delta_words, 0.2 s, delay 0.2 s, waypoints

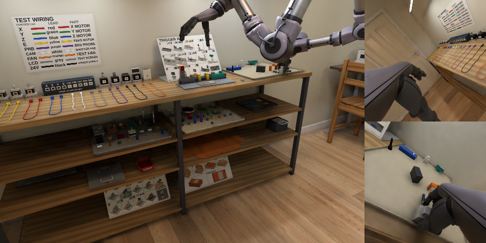R 655 354 1623, 0 100 0, -29 0 96, 14, tips 14 26 125, 22 67 126, 5 44 74, -11 40 66, -27 38 59. L 50 96 1083, -24 97 -10, 95 25 16, 96, tips 15 12 123, 26 -105 124, 5 -106 125, -16 -106 122, -40 -102 103. Base. Camera 1236, -2 39 92, 100 5 0

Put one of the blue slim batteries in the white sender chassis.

R left 15 up 10 near 5 cw 1 close 14t503516494i499483494m500500495r500500496l500500497 L up 1 tipaway 0 B500500500
